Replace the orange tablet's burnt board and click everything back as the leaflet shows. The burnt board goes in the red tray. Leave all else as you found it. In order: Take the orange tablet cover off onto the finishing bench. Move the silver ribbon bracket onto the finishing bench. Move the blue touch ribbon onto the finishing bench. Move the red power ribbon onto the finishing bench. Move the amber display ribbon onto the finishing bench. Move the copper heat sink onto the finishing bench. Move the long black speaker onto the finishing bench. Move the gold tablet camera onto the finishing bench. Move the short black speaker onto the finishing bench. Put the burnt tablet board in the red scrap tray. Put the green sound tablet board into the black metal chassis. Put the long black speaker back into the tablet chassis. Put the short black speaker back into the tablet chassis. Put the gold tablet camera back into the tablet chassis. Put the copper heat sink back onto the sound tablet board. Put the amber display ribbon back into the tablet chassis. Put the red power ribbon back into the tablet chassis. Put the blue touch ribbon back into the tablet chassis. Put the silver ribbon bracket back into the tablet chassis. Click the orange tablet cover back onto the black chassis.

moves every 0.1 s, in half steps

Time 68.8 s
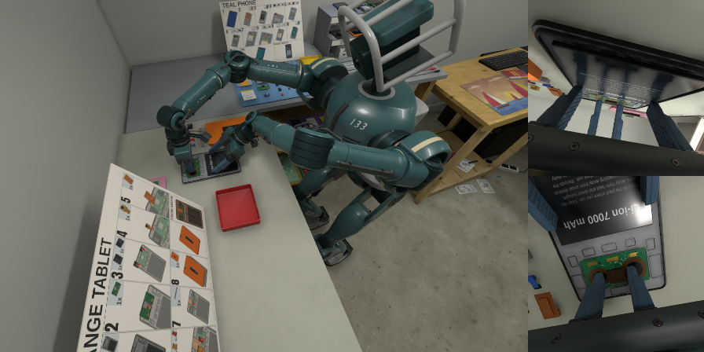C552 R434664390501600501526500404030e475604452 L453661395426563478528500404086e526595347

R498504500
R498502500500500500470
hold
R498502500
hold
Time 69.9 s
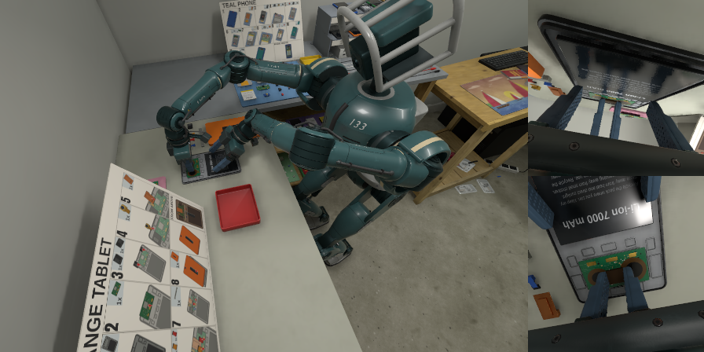C552 R434665390501600501526500404021e475604452 L453659395427565479527500404086e526595346

R498498500 L512476481500498496500
R500494500 L529476463503498492500
R500484500 L543472443503498488500
R502476498 L555466428504496486500
R514472488 L562466421506496487500
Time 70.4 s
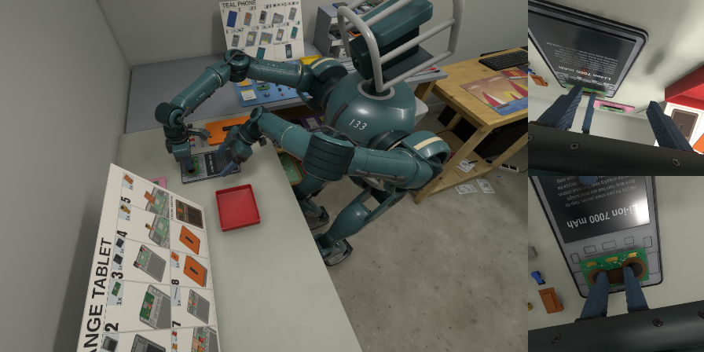C552 R434661390501600501526500404021e475603452 L463651382433571479529500404086e531587334

R530470471 L564468417506496485500
R546468455 L564472417506496485500
R557464442 L564474417504494484500
R566466437 L566476417504494484500
R568472434 L567478415504496482500
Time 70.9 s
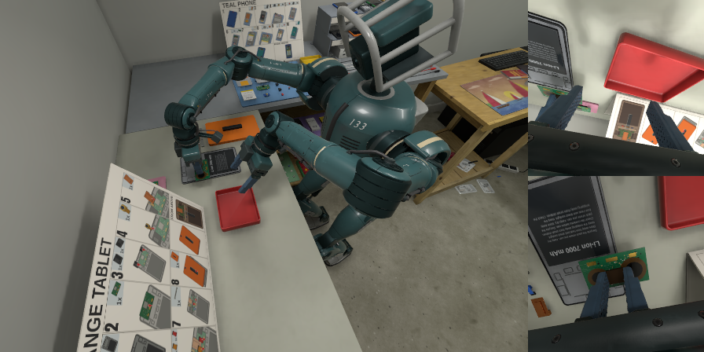C552 R448652377501600501526501404021e477597446 L481644360444581481533501406086e547581311

R568482434 L565482415506496483500
R569490432498502500500e516482454 L567484413506494483500e579500431
R570498434 L567488413504494484500e584504436
R570506434 L567490415504496484500e586514438
R569516432 L567494413504496482500e585522444
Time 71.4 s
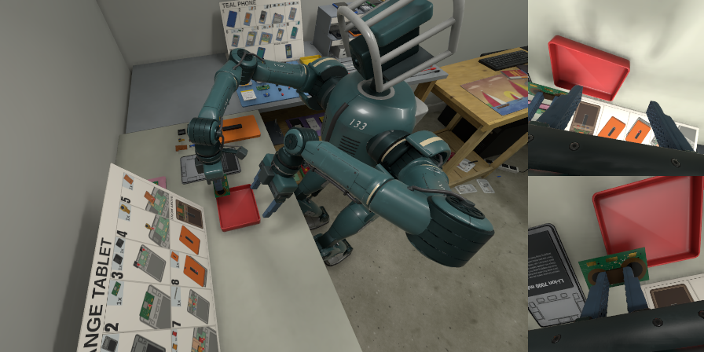C552 R466651359501600500525500403021e481594434 L498641338457589484536500407086e568583292

R566522435 L567496413504494482500e587526450
R555524448 L569500414506494483500e588532456
R539520462 L569502414506496483500
R520512480 L567504413504496484500
R507504493 L565508415504494484500
